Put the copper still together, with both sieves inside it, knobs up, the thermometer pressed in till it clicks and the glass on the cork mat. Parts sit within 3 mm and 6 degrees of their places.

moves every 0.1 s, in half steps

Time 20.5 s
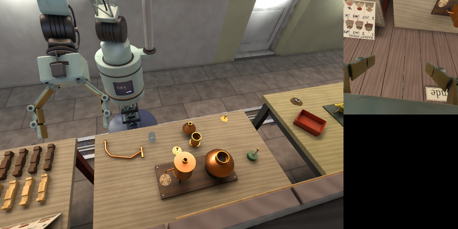C550 R429616326519559422598496521176e418461446

hold
B500497500
B500489500
B500477500
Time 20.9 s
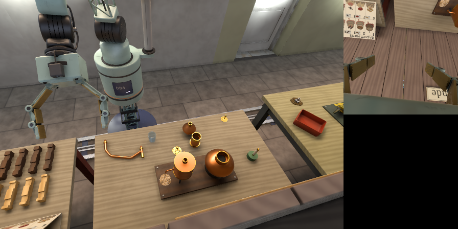C550 R427616325518559422598497521176e417461446

B500465500
B500456500
B500448500
B500442500
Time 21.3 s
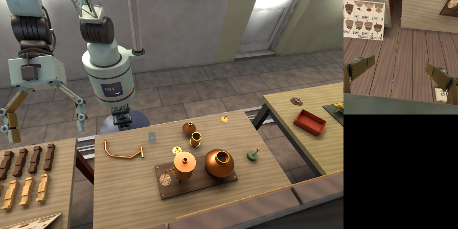C550 R411616321518559422598497521176e400461441

B500438499
B500436499
B500438500
B500440500
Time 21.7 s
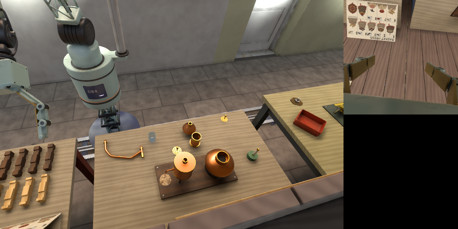C550 R384616315519559422598496521176e374461435

B500446500
B501453500
B501462500
B500472500
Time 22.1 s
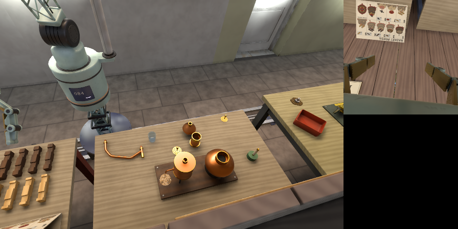C550 R363617309519560422598496521176e354461430

B499483500
hold
hold
hold
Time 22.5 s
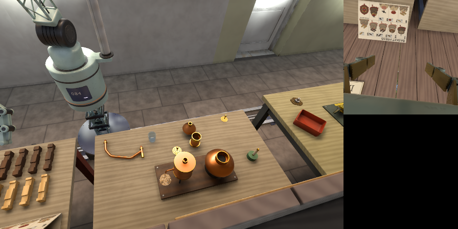C550 R361616309519559422598496521176e349461429

hold
hold
hold
R508506504502496502460
R521514511504492504460
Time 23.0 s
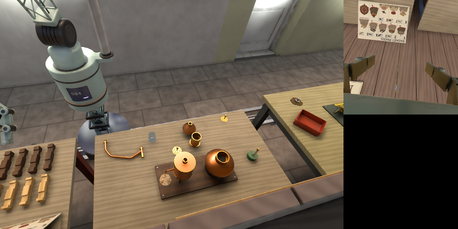C550 R361617309519560422598497522176e350461429

R539526518506484508460
R555534525509478510460
R566540530511472511460
R570544534511468513460
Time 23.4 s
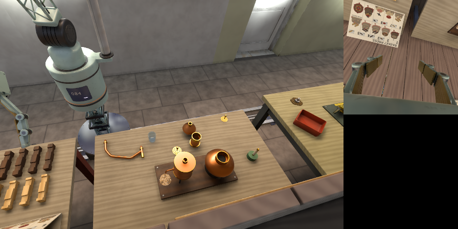C550 R371623314525566429594502535134e352462427

R570544534511466515460
R566542530509466516460
R564540529509464516460
R560540529509464516460
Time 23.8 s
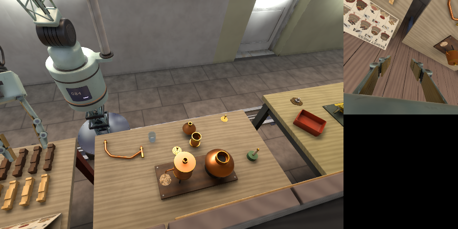C550 R385632321532573440582511557077e356464422

R558538527507464516467
R556536529507464516500
R554534527505466516500
R553534525505466516500
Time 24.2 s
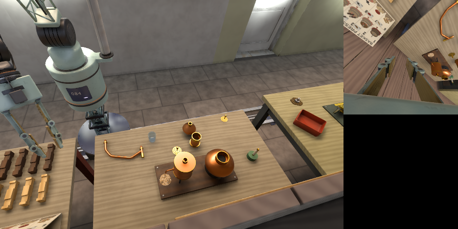C550 R398641327536580453561518577044e361466418

R551534525505466516500
R549532523503466516500
R547532523501464516500
R547532523501464516500
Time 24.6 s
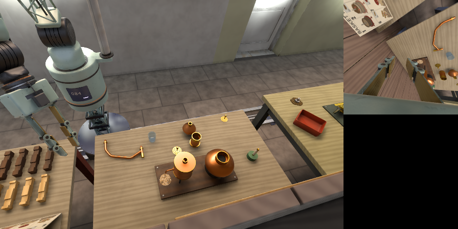C550 R409648332536586463537524590044e368468414

R545530522501466516500
R545528522499468514500
R543528522499466514500
R543530522499466516500
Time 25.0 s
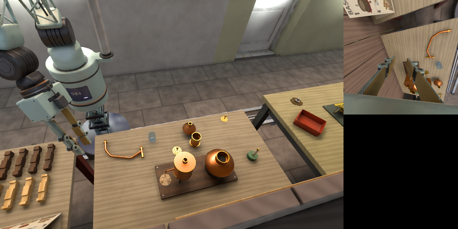C550 R418654336534590471510527596044e375471410

R543528522497466516500
R543528522497466514500
R541528520497466514500
R543528520497466514500
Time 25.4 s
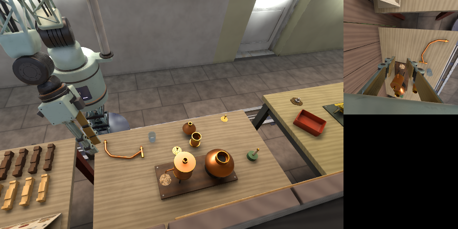C550 R427660341529593476483529594044e383474407

R543526522495466514500
R541526520495466514500
R541526520495466514500
R541524520495466514500
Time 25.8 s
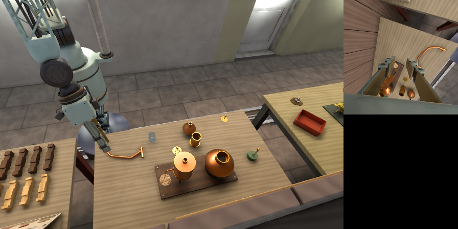C550 R435665345525595479460530587044e393477405

R541526520493466514500
R541526520493466514500
R541524518493466512500
R541524518493466512500
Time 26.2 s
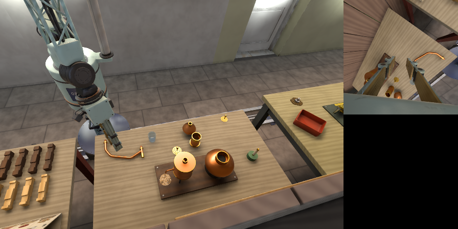C550 R444670349520596480437528572044e403480405

R541524518493466512500
R543524520493466510500
R543524520493466510500
R543524518493466510500
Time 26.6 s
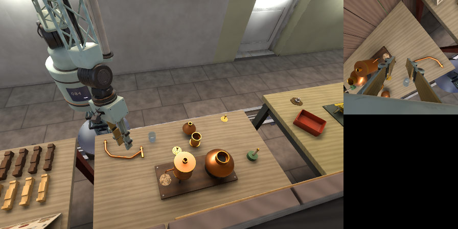C550 R454677353516596479416525549044e413485405

R545522520491464511500
R543524520491464511500
R547526517490466509500
R547524517490466509500
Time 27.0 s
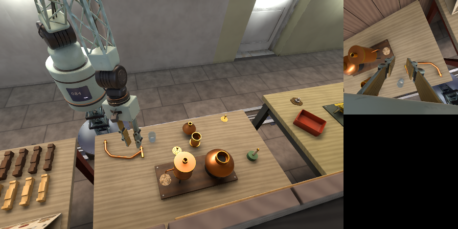C550 R463683358514596476405520524044e424489406

R547524521492464506500
R549524519492464506500
R549526519490464507500
R551528521490464507500
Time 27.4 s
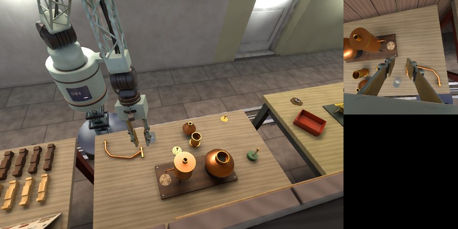C550 R471688362515595474401515500044e434494407

R551528523490464505500
R551530521490464505500
R553532523492464504500
R553534525492464502500
